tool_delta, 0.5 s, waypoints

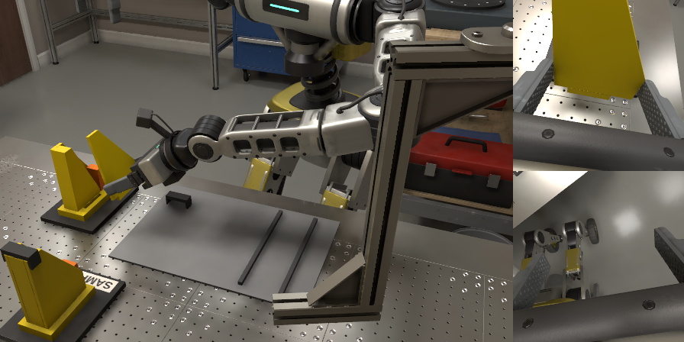R -332 303 1102, 0 100 0, -75 0 66, 110. L -242 526 818, -79 53 31, 36 -1 93, 89. Base. Camera 1422, 0 53 84, 100 0 0

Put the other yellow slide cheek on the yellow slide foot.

R500500500 L515492566501524500490 B500500500
